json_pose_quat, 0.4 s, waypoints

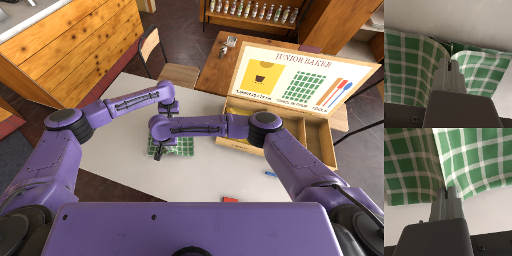R 394 111 66, 7 0 -100, 0 -100 0, 2. L 551 110 67, 0 0 -100, 0 -100 0, 2. Base. Head 0 60. Camera 117 0 729, 50 0 -87, 0 -100 0
{"right": {"position": [0.394, 0.111, 0.066], "rotation": [0.001, 0.999, -0.001, 0.037], "gripper": 0.002}, "left": {"position": [0.551, 0.110, 0.067], "rotation": [0.002, -1.000, -0.001, 0.002], "gripper": 0.002}, "base": [0.000, 0.000, 0.000], "head": [-0.001, 1.052]}

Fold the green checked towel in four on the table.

{"right": {"position": [0.394, 0.111, 0.045], "gripper": 0.004}, "left": {"position": [0.551, 0.111, 0.046], "rotation": [0.002, -1.000, -0.001, 0.001], "gripper": 0.000}, "head": [-0.001, 1.049]}
